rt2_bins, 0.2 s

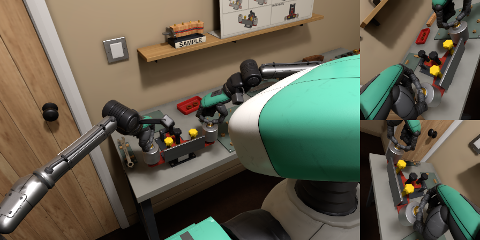R 472 -89 132, 0 0 -100, 73 68 0, 0, tips 17 36 105, 19 58 108, 6 43 66, -10 40 59, -21 40 54. L 481 134 133, 0 0 -100, -81 58 0, 2, tips 18 -34 107, 19 -57 108, 6 -43 66, -10 -40 59, -21 -40 54. Base. Camera -24 263 627, 71 -34 -62, -46 -88 -5

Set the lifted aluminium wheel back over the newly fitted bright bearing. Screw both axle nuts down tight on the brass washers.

0 128 128 128 128 127 53 254 128 128 128 128 128 128 128 128 126 128 129 127 128 128 127 128 128 128 128 129 58 255 128 128 128 128 128 128 128 128 127 128 127 127 128 127 127 128 128 128
